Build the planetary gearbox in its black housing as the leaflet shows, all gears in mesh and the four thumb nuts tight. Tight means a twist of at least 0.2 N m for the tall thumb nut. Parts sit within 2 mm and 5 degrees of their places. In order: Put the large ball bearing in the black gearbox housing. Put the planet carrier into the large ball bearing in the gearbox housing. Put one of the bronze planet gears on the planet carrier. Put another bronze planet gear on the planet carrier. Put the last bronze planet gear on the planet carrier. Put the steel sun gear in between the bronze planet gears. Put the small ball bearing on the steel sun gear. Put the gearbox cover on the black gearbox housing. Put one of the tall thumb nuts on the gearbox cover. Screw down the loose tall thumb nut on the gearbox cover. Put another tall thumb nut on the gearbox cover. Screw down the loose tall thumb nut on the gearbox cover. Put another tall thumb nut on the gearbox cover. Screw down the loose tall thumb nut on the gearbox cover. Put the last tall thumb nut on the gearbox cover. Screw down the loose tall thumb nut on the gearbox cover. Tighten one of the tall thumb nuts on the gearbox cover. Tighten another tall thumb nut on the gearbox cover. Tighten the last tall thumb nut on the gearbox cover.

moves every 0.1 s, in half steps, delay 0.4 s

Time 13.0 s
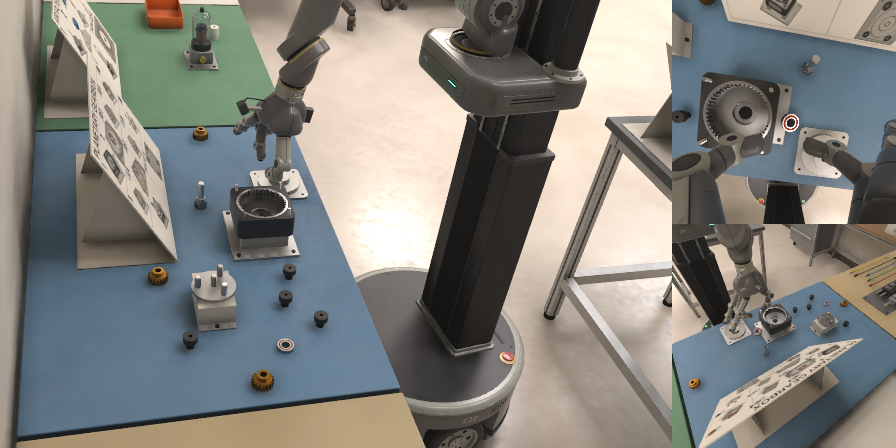C536 R487728606481598496471498596046t500464659i530625657m500534660r470625657e535570634

R497512516499558492500e483516505
R498514512497556491500e484516501
R497512508497552493500e490514490
R497512506497548493500e495514483
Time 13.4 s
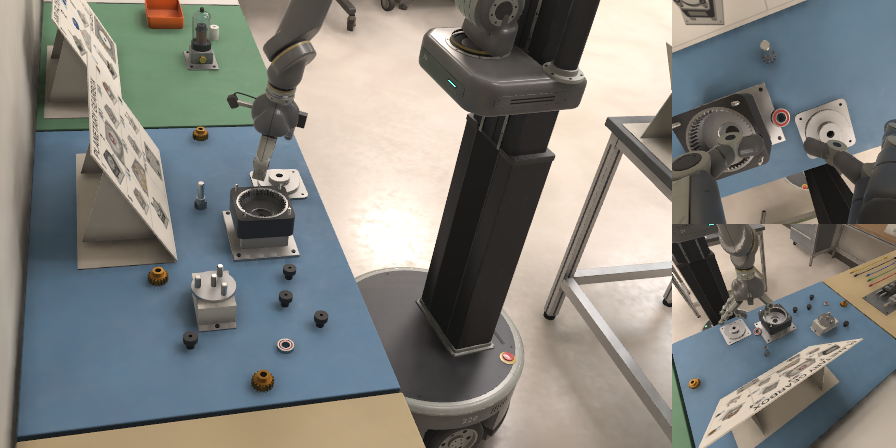C536 R486730610490599504520498598047t500464658i530625657m500534660r470625657e533573633

R498514500495546493500e496514479
R498514498493546493500e493514481
R497518495491544492500e491516482
R499520494491544494500e491518484
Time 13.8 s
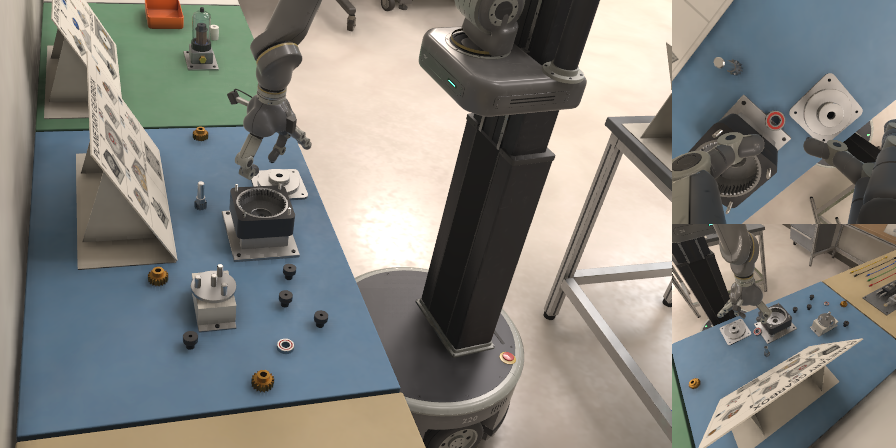C536 R486733613499600505562497578047t500464658i530625657m500534660r470625657e529577631

R500524488491544494500e490520486
R500532486491544494500e486526487
R500540488490536496500e482530489
R501546492492524499500
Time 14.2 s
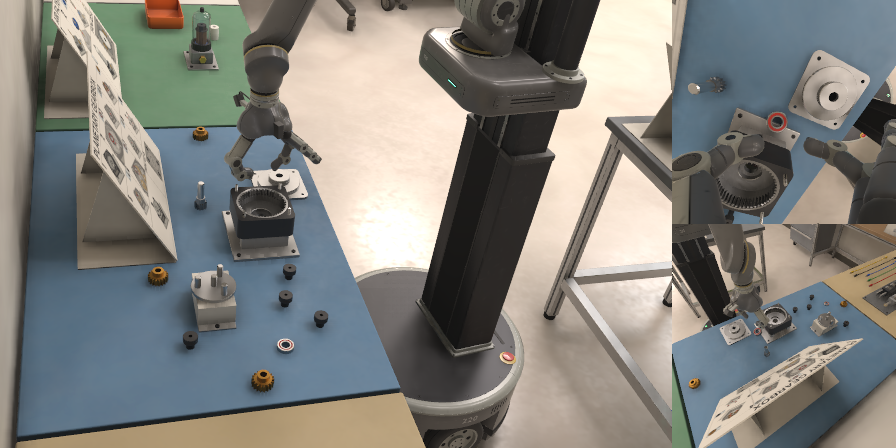C536 R485736612505600500583496555047t500464658i530625657m500534660r470625657e528580628

R500534498496514499500
R500512500
hold
hold
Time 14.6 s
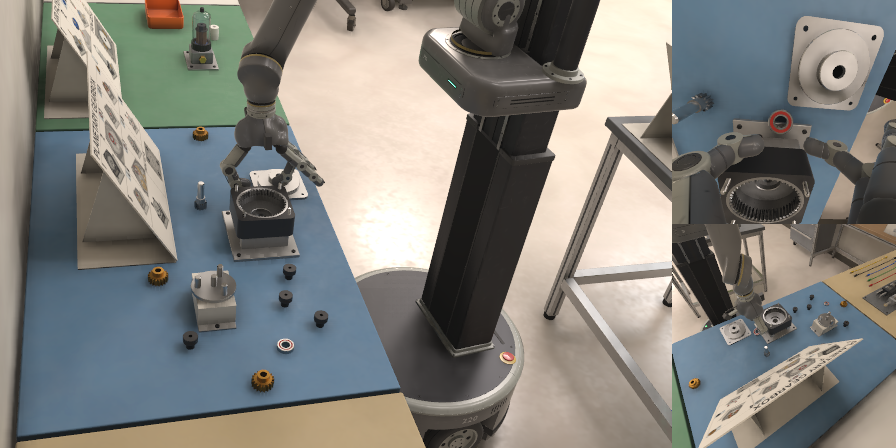C536 R486744609507599491596496528047t500464658i530625657m500534660r470625657e525586624

R500500500
hold
hold
R498508502504500503500m500498500
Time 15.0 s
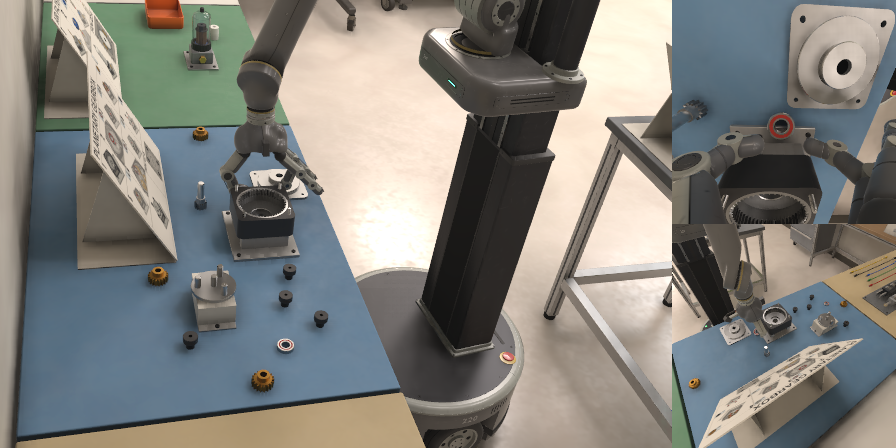C536 R486747608507599490597496524047t500464658i530625657m500534660r470625657e523589624

R495516503508500503500t500500501e506514467
R495522503508500503500t500503500i500496503m500494498r500497503e505520460
R498524502506500503500t500500501i500499500m500499500r500500499e504520468
R500522502504500501500t500503499i500497502m500495499r500497502e497520481
R500518502t500502500i500503498m500500501r500501499
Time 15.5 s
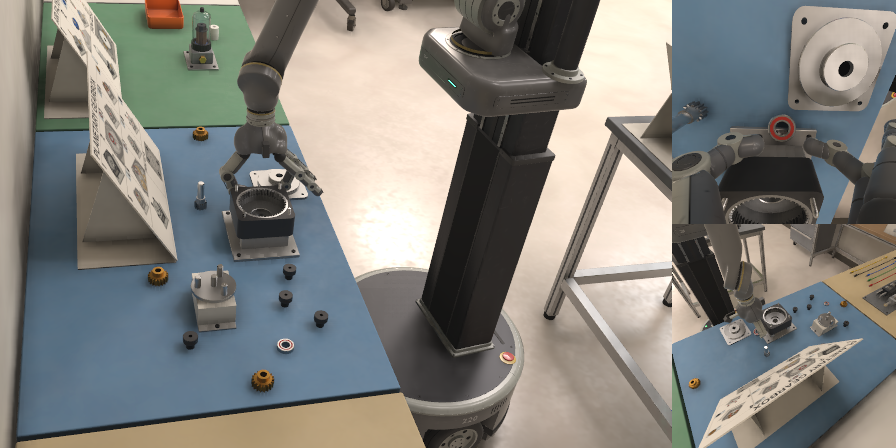C536 R485748609506599492597497524046t500464658i530625657m500534660r470625657e523590624

Rr500505496
R500504500r500505496
R500500500r500503497
Rr500501499
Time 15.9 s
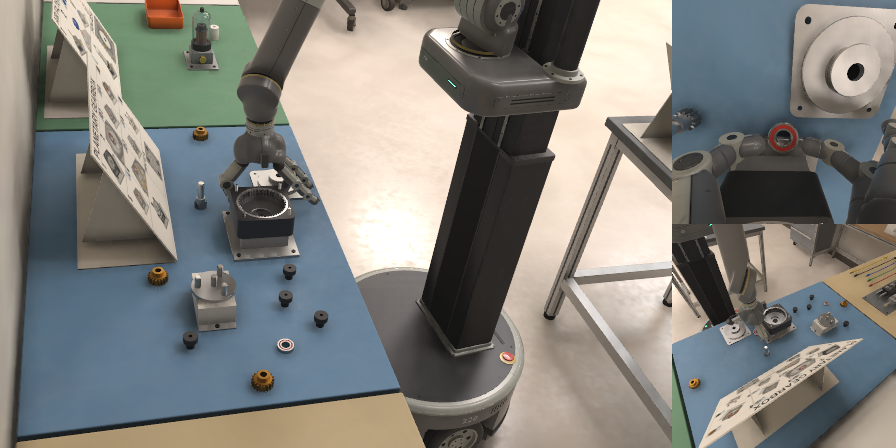C536 R485753609505600495597496524041t500465658i530622659m500530659r470620661e523594617

hold
Rr500503497
Rt500505500m500496500r500502498
Rt500506500m500495500
